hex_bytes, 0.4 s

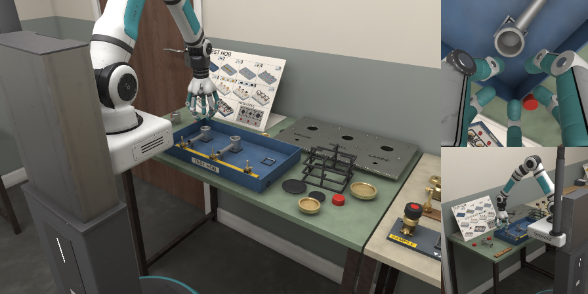R -79 530 1268, 1 100 -1, -59 1 80, 47, tips 0 -31 147, 30 -10 147, 18 26 146, -19 25 147, -31 -10 147. Base. Camera 632, -1 47 88, 100 3 0

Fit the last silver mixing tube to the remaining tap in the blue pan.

88AC5D81480780AB8EB39800800800800800800800800800800800800800800800800800800
